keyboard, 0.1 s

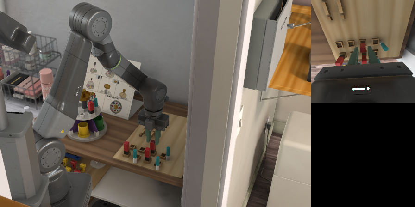R 3 1046 1350, -1 100 0, 91 1 -41, 25. Base. Camera 1126, 1 55 84, 100 -1 0

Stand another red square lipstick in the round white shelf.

> f4
